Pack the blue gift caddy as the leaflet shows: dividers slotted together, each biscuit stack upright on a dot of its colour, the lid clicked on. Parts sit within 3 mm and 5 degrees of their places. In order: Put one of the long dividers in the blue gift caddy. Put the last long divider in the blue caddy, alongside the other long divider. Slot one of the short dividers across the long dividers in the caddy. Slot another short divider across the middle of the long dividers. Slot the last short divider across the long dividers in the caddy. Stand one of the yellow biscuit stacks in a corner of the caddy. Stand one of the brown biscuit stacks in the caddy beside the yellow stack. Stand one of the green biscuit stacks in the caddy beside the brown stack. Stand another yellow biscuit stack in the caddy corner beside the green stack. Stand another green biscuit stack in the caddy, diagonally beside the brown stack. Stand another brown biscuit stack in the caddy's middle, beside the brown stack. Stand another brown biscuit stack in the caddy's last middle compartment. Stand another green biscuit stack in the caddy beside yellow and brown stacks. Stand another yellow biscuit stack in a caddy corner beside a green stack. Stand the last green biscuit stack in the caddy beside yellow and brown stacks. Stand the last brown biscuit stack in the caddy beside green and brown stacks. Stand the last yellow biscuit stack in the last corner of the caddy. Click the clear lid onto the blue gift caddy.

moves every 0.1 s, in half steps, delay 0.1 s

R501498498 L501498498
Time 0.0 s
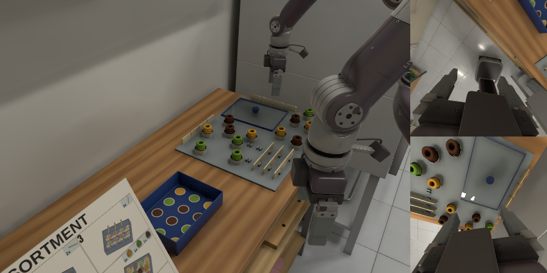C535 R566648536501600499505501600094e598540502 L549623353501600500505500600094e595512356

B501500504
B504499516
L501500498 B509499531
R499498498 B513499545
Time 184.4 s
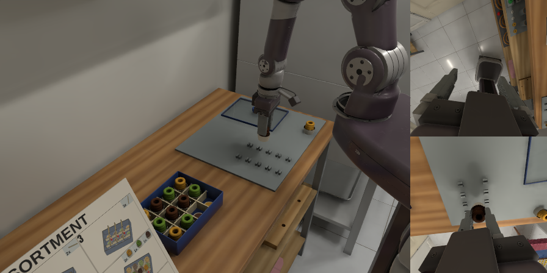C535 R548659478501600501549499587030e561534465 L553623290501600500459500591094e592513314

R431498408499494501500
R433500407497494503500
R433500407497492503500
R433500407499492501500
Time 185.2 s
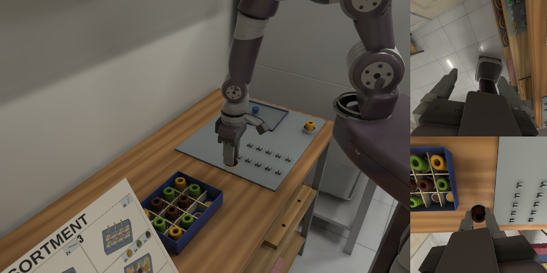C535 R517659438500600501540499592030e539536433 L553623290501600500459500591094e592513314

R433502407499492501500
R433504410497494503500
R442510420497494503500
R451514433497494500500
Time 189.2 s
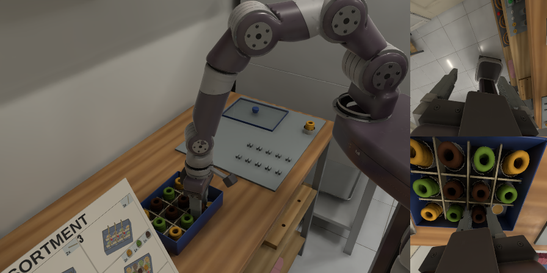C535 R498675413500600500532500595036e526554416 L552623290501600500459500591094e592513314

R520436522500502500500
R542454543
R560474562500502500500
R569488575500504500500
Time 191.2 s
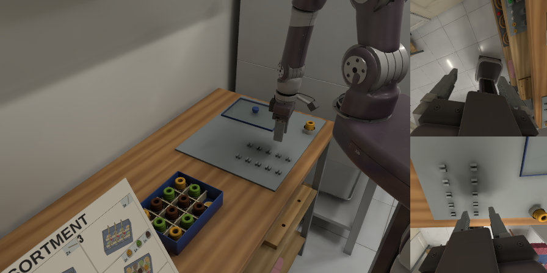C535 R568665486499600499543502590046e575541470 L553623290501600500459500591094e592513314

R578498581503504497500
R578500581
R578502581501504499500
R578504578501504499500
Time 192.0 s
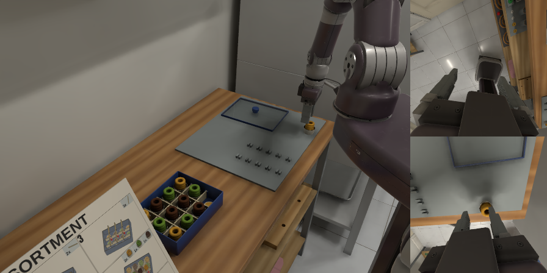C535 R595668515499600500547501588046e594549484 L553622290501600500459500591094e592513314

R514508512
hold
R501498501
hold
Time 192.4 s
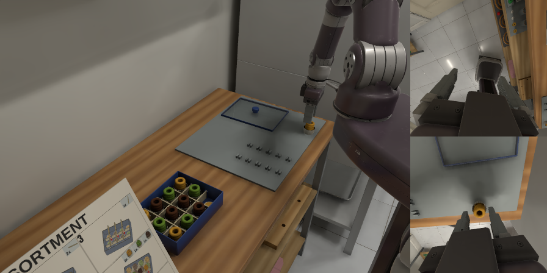C535 R597669517500600500547500588046e595550485 L553623290501600500459500591094e592513314

R501498499500502500500
R501498499
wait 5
R500498497
hold
hold
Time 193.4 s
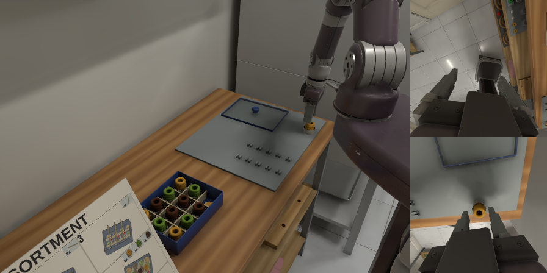C535 R597669517500600500548500588046e595550485 L553623290501600500459500591094e592513314

hold
R499508499 Le494492497
R499518499
R499526499
R500526497
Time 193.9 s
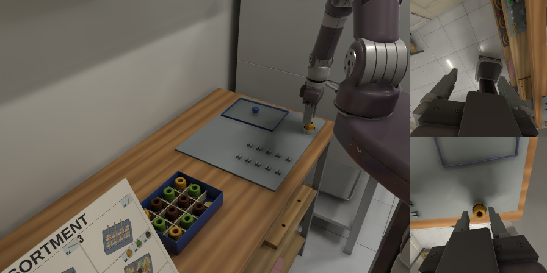C535 R597672517500600500548500588046e595553486 L553623290501600500459500591094e591512313

R501518499
R501512499
R501506499
hold
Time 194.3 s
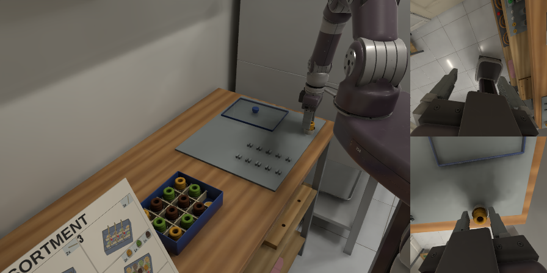C535 R597676517500600500548500588046e595556487 L553623290501600500459500591094e591512313

hold
R501498499500500500480
hold
hold
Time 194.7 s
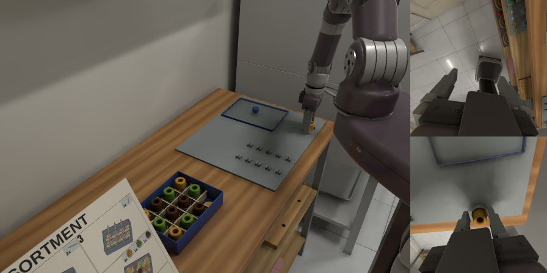C535 R597676517500600500548500588031e595556487 L553623290501600500459500591094e591512313

hold
R499498499500500500494
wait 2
R501498499
hold
R501492499
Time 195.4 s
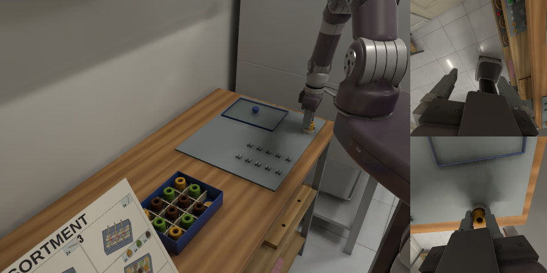C535 R597676517500600500548500588030e595556487 L553623290501600500459500591094e591512313

R501464499
R499434496500498500500
R486424483500494500500
R469432466500492500500
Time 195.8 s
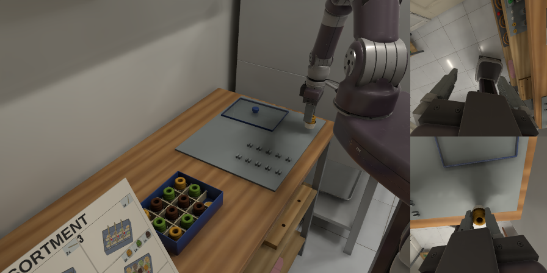C535 R596665516500600501546499589030e594546483 L553622290501600500459500591094e591512313

R448454447499488501500
R432474430497486500500
R424490421499484501500
R421496418499484501500
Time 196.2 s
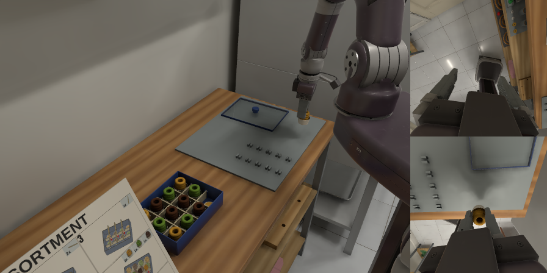C535 R583659503501600501538499593030e586538476 L553623290501600500459500591094e591512313

R421498418499484501500
R421498418499484501500
R422500417499484501500
R422498417497484503500
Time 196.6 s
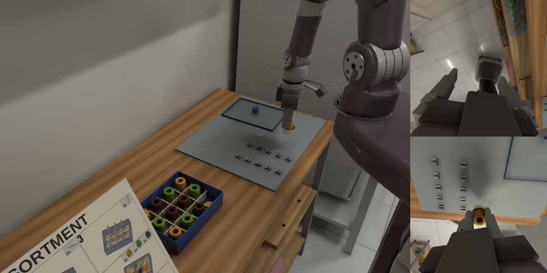C535 R566659487501600501527499596030e573535468 L553623290501600500459500591094e591512313

R421498418497484503500
R422498419499484501500
R422500419499484501500
R422500417497484503500
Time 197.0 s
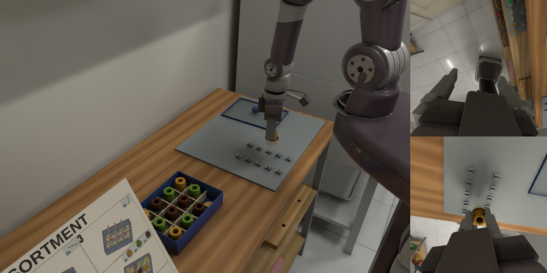C535 R550659471501600501516499599030e561534457 L553623290501600500459500591094e591512313

R422498417497484503500
R422498417499484501500e454504436 Le499500501
R421498418499484501500
R422498417497484503500
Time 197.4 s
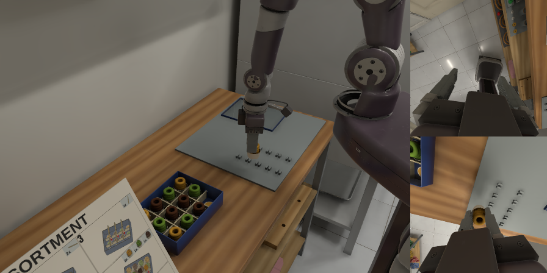C535 R535659456501600501506499600030e552535448 L552623290501600500459500591094e591512313

R425500417497484503500
R424500418497484503500
R422500419499484501500
R425502419497484500500
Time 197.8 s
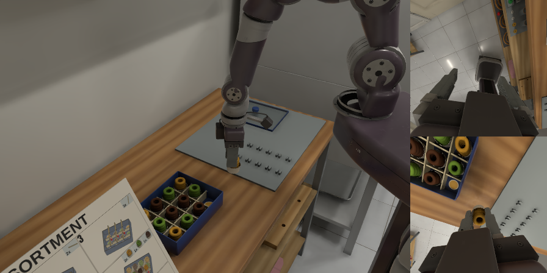C535 R519659440500600501495499600030e544536435 L553623290501600500459500591094e591512313

R433508428497482500500
R446514441497484503500
R462516459497488503500
R474514472499490501500
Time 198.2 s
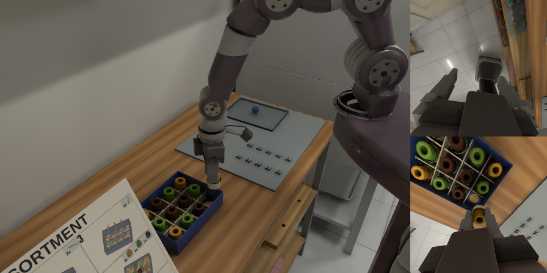C535 R505662426500600500483500599030e535542424 L552623290501600500459500591094e591512313

R489508485
hold
hold
hold
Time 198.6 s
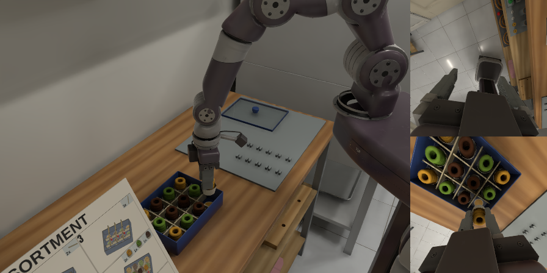C535 R503663424500600500480500598030e534544423 L553623290501600500459500591094e591512313

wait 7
R504504499
R504514499
R504530499
R503542500
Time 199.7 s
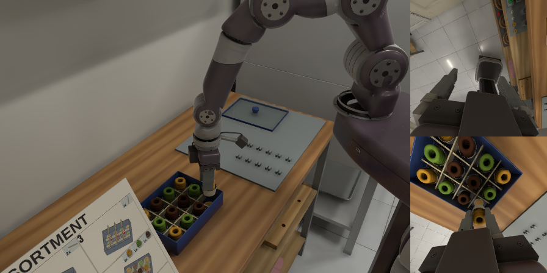C535 R503665423500600500480500598030e533547423 L553623290501600500459500591094e591512313

R503546500
R503542500
R503534500
R503524500
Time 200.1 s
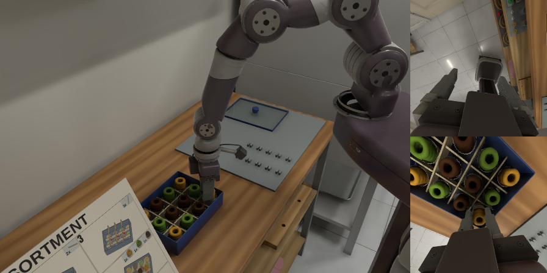C535 R503674423501600500480500598030e530553423 L552623290501600500459500591094e591512313

hold
R503502500
hold
hold
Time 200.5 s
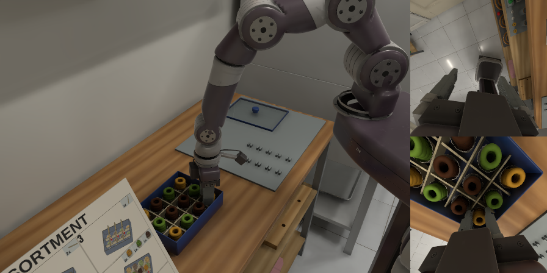C535 R503677423500600500480500598030e530556423 L553623290501600500459500591094e591512313

R501502501500500500510
R503502500500500500507
hold
hold
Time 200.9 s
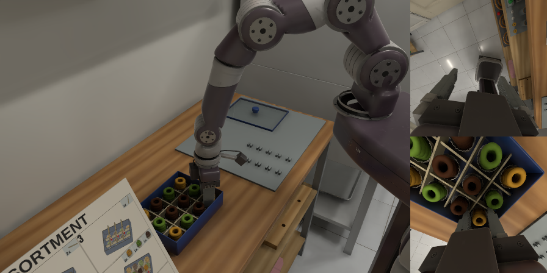C535 R503678423500600500480500598037e529556423 L553623290501600500459500591094e591512313

hold
hold
R500464500
R501436504500502500508
R513436529500506500500
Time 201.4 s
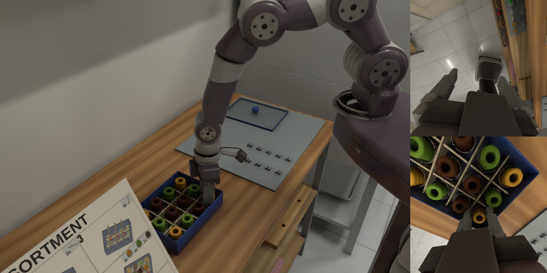C535 R503673423500600500481500598037e530554423 L552623290501600500459500591094e591512313

R526456558500510500500
R534474583500516500500
R537488599500518500500
R541496606501518499500
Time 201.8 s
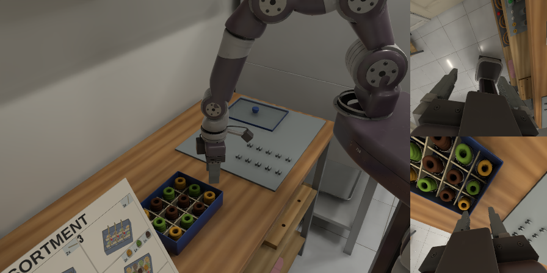C535 R508665436499600500489500599045e535544430 L553623290501600501459500591094e591512313

R541498606501520499500
R543498605501520499500
R544498606501520499500
R544500606503520500500
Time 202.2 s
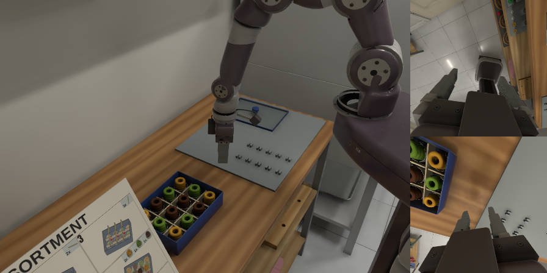C535 R518665461500600499504501600045e542544449 L553623290501600500459500591094e591512313

R544498606503520500500
R544498606501518499500
R544498606501518499500
R544498606503520500500
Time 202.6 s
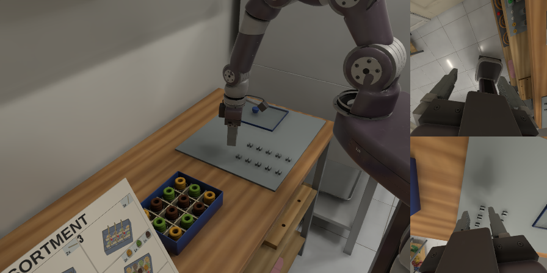C535 R526665482499600499518501598045e549545463 L553623290501600500459500591094e591512313

R543498605503520500500
R543498605501520499500
R544498606503520497500
R544498606503520497500
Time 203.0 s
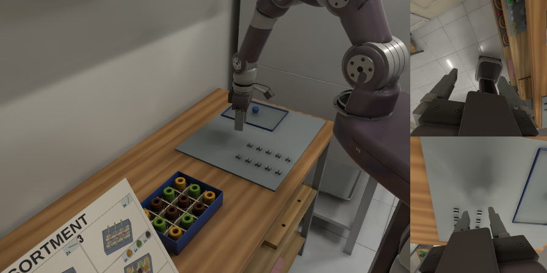C535 R535665504500600499532501595045e556549475 L553623290501600500459500591094e591512313

R543498605503520500500
R543498605503520500500
R546498605501518499500
R546502605501518499500
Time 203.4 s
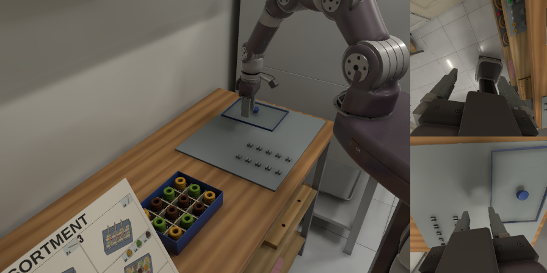C535 R543665526500600499544501590045e563555485 L553623290501600500459500591094e591512313

R543506602503520500500
R536512589503520500500
R531518575503518500500
R524520552503516500500
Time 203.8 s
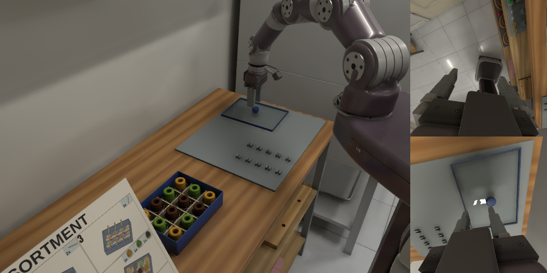C535 R551668545500600499556501583045e568567494 L553623290501600500459500591094e591512313

R517516533503512500500
R508508517
hold
hold
